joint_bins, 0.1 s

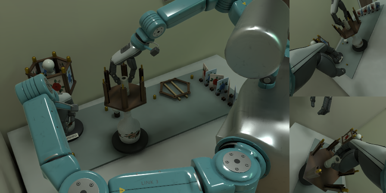R joints 137 26 -119 97 100 -44 37, 561 -55 309, 1 1 -100, 83 55 1, 21, tips 14 29 124, 24 65 125, 6 64 126. L joints 101 47 -70 81 103 -78 -25, 578 220 313, 0 0 -100, -50 87 0, 34, tips 15 -22 124, 24 -71 125, 7 -71 125. Torso joints 254. Base. Camera 2 682 927, 43 -67 -60, -86 -51 -5

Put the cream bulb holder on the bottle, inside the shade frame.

135 115 122 128 121 114 176 16 128 128 128 128 128 128 128 128 128 128 128 128 128 128 128 128 90 128 128 128 128 128 128 128 128 128 128 128 128 128
